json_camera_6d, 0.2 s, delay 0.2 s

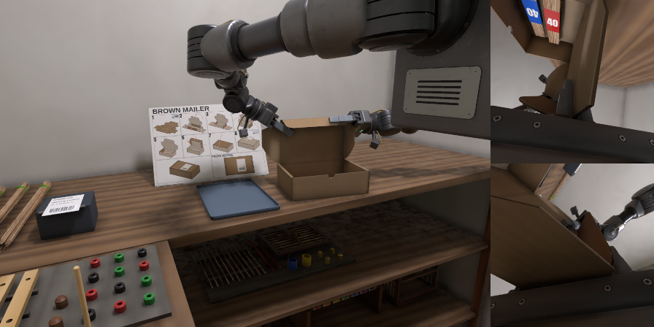R 276 -124 1036, -99 6 -10, 7 -35 -94, 72. L 143 -104 1036, 83 49 28, -18 -26 95, 3. Base. Camera 362, -4 -96 -26
{"right": {"position": [0.276, -0.124, 1.036], "rotation": [0.091, 0.936, -0.339, 0.072, -0.346, -0.935], "gripper": 0.072}, "left": {"position": [0.143, -0.104, 1.036], "rotation": [-0.537, 0.835, 0.125, -0.176, -0.255, 0.951], "gripper": 0.003}, "base": [0.000, 0.000, 0.000]}

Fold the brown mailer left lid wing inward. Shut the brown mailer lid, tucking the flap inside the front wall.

{"right": {"position": [0.275, -0.122, 1.037], "rotation": [0.094, 0.938, -0.335, 0.067, -0.341, -0.937], "gripper": 0.071}, "left": {"position": [0.145, -0.104, 1.036], "rotation": [-0.530, 0.839, 0.123, -0.176, -0.252, 0.952], "gripper": 0.018}, "base": [0.000, 0.000, 0.000]}
